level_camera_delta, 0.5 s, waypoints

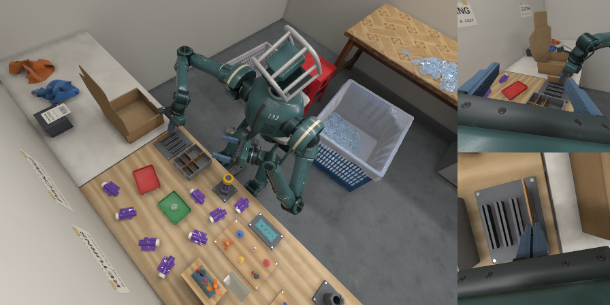R -185 1043 699, -30 91 -29, -70 -1 72, 1. L 58 821 487, -95 7 30, 31 34 89, 110. Base. Camera 1098, 10 87 49, 99 -11 0

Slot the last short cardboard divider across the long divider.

R508448493500489500499 B500500500
